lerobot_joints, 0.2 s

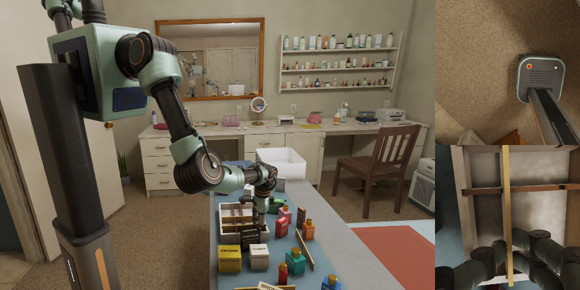R joints -11 30 85 38 -71 -45, 358 -403 57, 6 11 -99, 75 65 12, 0, tips 0 -6 144, 12 8 146, -12 8 147. L joints -4 145 128 -43 56 -65, 374 323 542, 0 0 -100, 0 -100 0, 126, tips 0 75 145, 12 -74 147, -12 -74 147. Torso joints 922. Base. Camera -336 -771 633, 74 60 -30, 62 -78 -3
{"right_j1.pos": -11.4, "right_j2.pos": 30.5, "right_j3.pos": 85.5, "right_j4.pos": 37.6, "right_j5.pos": -71.4, "right_j6.pos": -45.3, "right_grip.pos": 0, "right_thumb_x.pos": 0.0, "right_thumb_y.pos": -6.4, "right_thumb_z.pos": 144.4, "right_index_x.pos": 11.5, "right_index_y.pos": 8.1, "right_index_z.pos": 146.2, "right_middle_x.pos": -11.5, "right_middle_y.pos": 7.6, "right_middle_z.pos": 146.6, "left_j1.pos": -3.6, "left_j2.pos": 145.0, "left_j3.pos": 128.4, "left_j4.pos": -43.4, "left_j5.pos": 56.2, "left_j6.pos": -64.7, "left_grip.pos": 100, "left_thumb_x.pos": 0.0, "left_thumb_y.pos": 75.1, "left_thumb_z.pos": 145.4, "left_index_x.pos": 11.5, "left_index_y.pos": -74.1, "left_index_z.pos": 146.5, "left_middle_x.pos": -11.5, "left_middle_y.pos": -74.1, "left_middle_z.pos": 146.5, "t1.pos": 921.6, "forward.pos": 0.0, "left.pos": 0.0, "turn_left.pos": 0.0}

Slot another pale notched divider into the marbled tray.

{"right_j1.pos": -10.5, "right_j2.pos": 29.9, "right_j3.pos": 83.6, "right_j4.pos": 37.6, "right_j5.pos": -71.2, "right_j6.pos": -46.3, "right_grip.pos": 0, "right_thumb_x.pos": 0.0, "right_thumb_y.pos": 23.8, "right_thumb_z.pos": 123.9, "right_index_x.pos": 11.5, "right_index_y.pos": -16.3, "right_index_z.pos": 132.1, "right_middle_x.pos": -11.5, "right_middle_y.pos": -19.3, "right_middle_z.pos": 130.6, "left_j1.pos": -3.7, "left_j2.pos": 145.2, "left_j3.pos": 128.3, "left_j4.pos": -43.3, "left_j5.pos": 56.1, "left_j6.pos": -64.8, "left_grip.pos": 100, "left_thumb_x.pos": 0.0, "left_thumb_y.pos": 75.2, "left_thumb_z.pos": 145.4, "left_index_x.pos": 11.5, "left_index_y.pos": -74.1, "left_index_z.pos": 146.5, "left_middle_x.pos": -11.5, "left_middle_y.pos": -74.1, "left_middle_z.pos": 146.5, "t1.pos": 921.6, "forward.pos": 0.2, "left.pos": 0.1, "turn_left.pos": 0.0}
